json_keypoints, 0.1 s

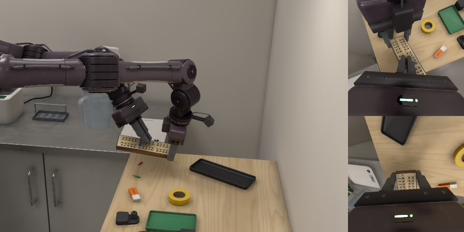R 629 -248 961, -1 30 -96, -54 -80 -24, 56. L 566 -201 997, 34 -46 -82, -89 -44 -13, 5. Camera -79 -1338 1638, 50 77 -40, 84 -54 3
{"right": {"points": [630.8, -283.1, 1075.7, 650.0, -217.3, 970.3, 608.9, -277.9, 951.9]}, "left": {"points": [524.9, -145.5, 1095.1, 554.9, -206.6, 995.5, 577.0, -195.8, 998.6]}}

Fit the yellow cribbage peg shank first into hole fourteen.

{"right": {"points": [630.7, -283.5, 1076.0, 645.3, -223.8, 968.7, 612.9, -271.6, 954.2]}, "left": {"points": [524.9, -148.3, 1104.8, 557.0, -208.3, 1005.5, 574.8, -199.6, 1008.0]}}
